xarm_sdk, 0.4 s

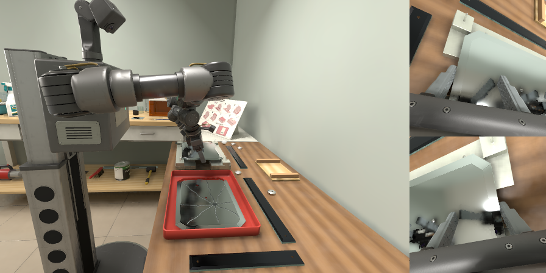R 472 34 48, 36 22 -91, -9 -96 -26, 74. L 491 247 47, 62 -26 -74, -9 -96 26, 74. Base. Camera 293 -803 366, 21 94 -26, 98 -21 4
right.set_servo_cartesian([471.9, 33.7, 47.5, -163.8, -19.1, -10.6])
right.set_gripper_position(571)
left.set_servo_cartesian([491.1, 247.2, 47.5, 160.4, -38.5, 7.1])
left.set_gripper_position(571)
base.move(0.0, 0.0, 0.0)

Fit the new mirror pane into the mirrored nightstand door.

right.set_servo_cartesian([470.9, 39.0, 45.1, -162.5, -19.0, -10.8])
right.set_gripper_position(558)
left.set_servo_cartesian([490.4, 241.6, 45.1, 159.2, -38.4, 7.1])
left.set_gripper_position(557)
